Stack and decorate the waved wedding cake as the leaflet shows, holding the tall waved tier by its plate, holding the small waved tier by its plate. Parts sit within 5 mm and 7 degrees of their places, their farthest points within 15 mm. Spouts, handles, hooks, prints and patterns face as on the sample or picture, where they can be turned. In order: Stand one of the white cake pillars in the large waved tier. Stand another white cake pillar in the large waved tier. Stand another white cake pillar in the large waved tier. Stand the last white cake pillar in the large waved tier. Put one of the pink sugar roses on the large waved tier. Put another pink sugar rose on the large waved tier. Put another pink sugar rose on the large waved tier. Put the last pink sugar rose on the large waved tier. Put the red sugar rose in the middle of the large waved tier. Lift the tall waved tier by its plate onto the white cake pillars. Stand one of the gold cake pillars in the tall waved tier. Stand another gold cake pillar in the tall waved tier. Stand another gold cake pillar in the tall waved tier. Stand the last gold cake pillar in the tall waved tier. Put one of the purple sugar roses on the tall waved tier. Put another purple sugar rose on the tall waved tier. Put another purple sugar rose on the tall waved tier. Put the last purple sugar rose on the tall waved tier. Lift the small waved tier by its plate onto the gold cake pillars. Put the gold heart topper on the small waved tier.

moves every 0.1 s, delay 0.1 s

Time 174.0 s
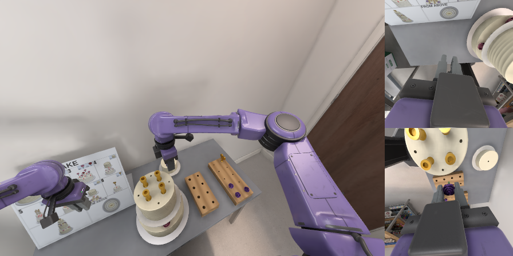C539 R471613327500600500455500589028e556557316 L395634296500600500598500521014e366556220

R444485464e446489488
R444498464e446497487
R446513465e448506487
R455527471
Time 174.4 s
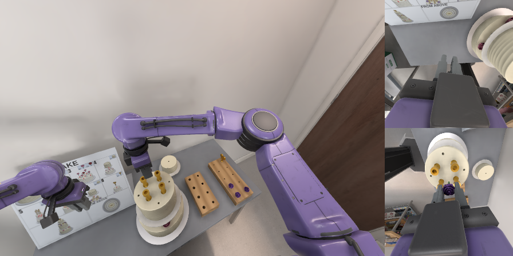C539 R452608315501600500455500589028e538552312 L395634296500600500598500521014e366556221

R468537479
R481537488
R492532495
R498522499
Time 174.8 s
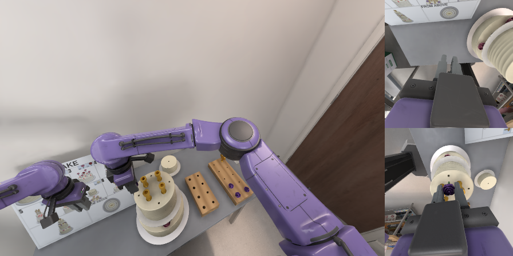C539 R441620308501600500455500589028e525557309 L395634296500600500598500521014e366556221

hold
hold
R500501500
hold
hold
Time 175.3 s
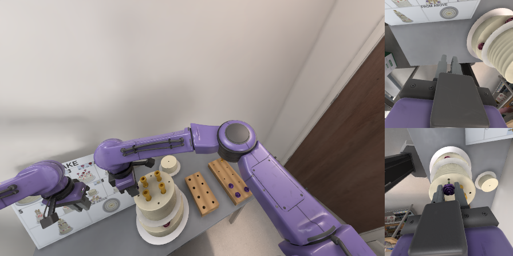C539 R441624307500600500455500589028e524559309 L395634296500600500598500521014e366556220

R501503500e501506502
R501507500
R501512500
R500515500
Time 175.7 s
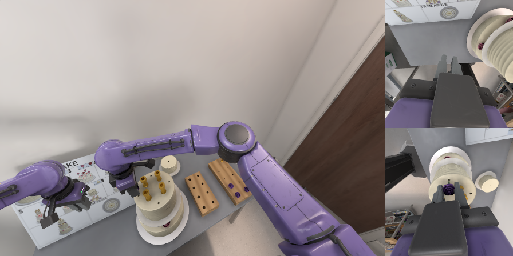C539 R441625307500600500455500589028e524560309 L395634296500600500598500521014e366556220

R500516500
R500516499
R500515500
R501516500
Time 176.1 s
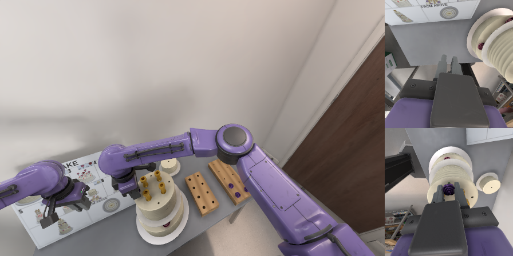C539 R441630307500600500455500589028e524563310 L395634296500600500598500521014e366556220

R500514500
R500512500
hold
R500504500
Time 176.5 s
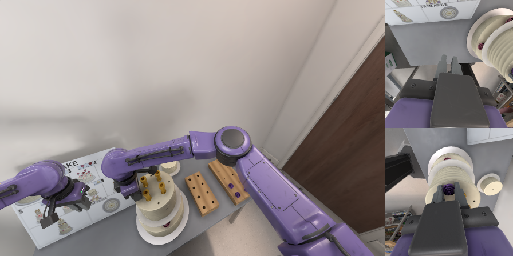C539 R441635307500600500455500589028e524565310 L395634296500600500598500521014e366556220

hold
hold
R500501500500500500511
R500500500
hold
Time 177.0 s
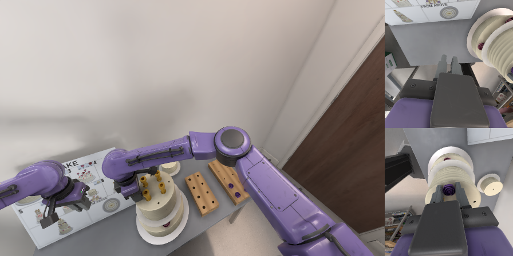C539 R441635307500600500455500589039e523565310 L395634296500600500598500521014e366556220

R500498500
R501492500
R501483500e502494500
R500467500e503485498
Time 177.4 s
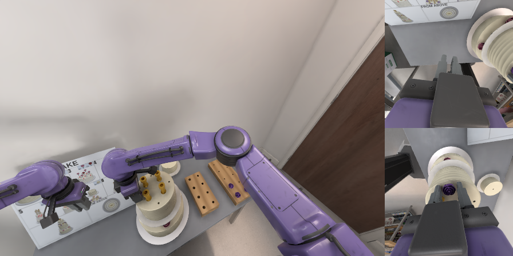C539 R441634307500600500455500589039e524565310 L395634296500600500598500521014e366556220

R501454500500501500500e504479497
R508447503500503500500e509471497
R518450505500507500500e519471500
R534465511500513500500e532474505
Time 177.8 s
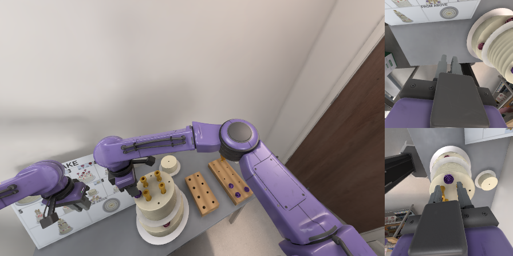C539 R442621307500600500456500590039e526558309 L395634296500600500598500521014e366556220

R548482515500518500503e546482510
R557495519499522500500
R560502520499524500500
R560507520499524499500e556492505
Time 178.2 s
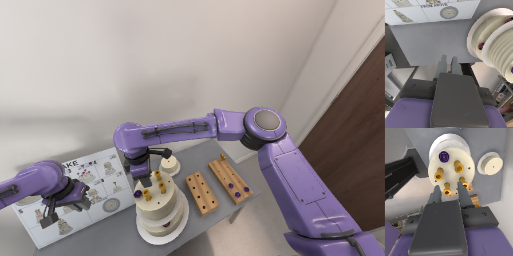C539 R458612313499600500476499597042e539551312 L395634296500600500598499521014e366556220

R559513519499524499500e554497503
R559522518499523499500e553504502
R559530519500523499500e552509500
R558537518500522499500e549514499
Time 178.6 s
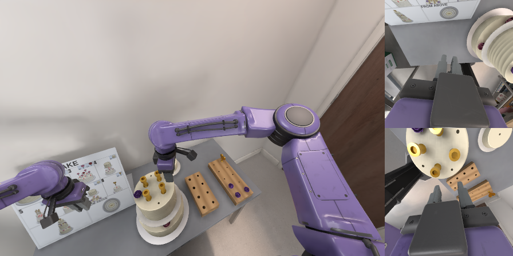C539 R478617319499600500504500600042e558549313 L395634296500600500598499521014e366556221

R556541518500521499500e546517497
R554543517500521500500e544519495
R553544517500521500500e542520493
R552544516500521500500e541520491
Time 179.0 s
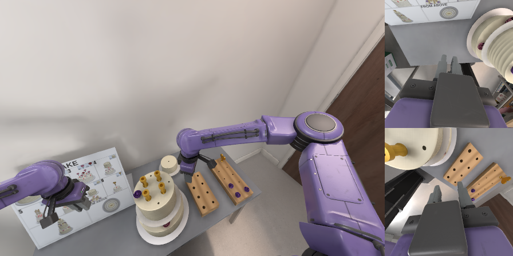C539 R496631326500600500529500596042e575554312 L395634296500600500598500521014e366556220

R553544517500520499500e538521490
R553544517500520499500e536522488
R553544517500520499500e533522487
R553544517500521500500e532522485
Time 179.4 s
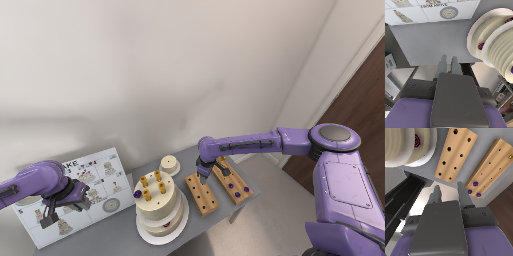C539 R514646332500600500551500586042e588562309 L395634296500600500598500521014e366556220

R553544517500521500500e530520484
R553544517500521500500e527520484
R553544517500521500500e523519485
R553544517500521499500e520519486
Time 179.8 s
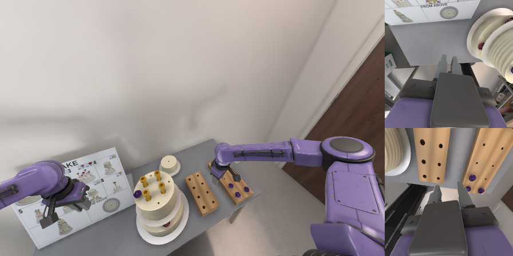C539 R530659337500600500569501573042e599569304 L395634296500600500598500521014e366556220

R552543517501520499500
R549543516501519499500
R543541514501517500500
R530535509500512500500
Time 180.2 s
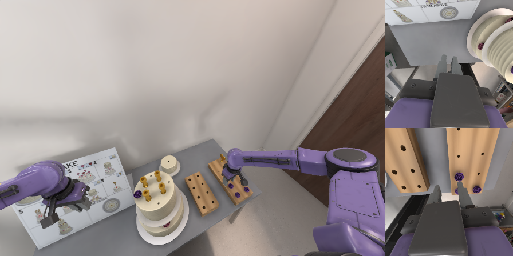C539 R550677343500600500586500552042e605576300 L395635296500600500598500521014e366556220

R516526505
R505515502
hold
hold
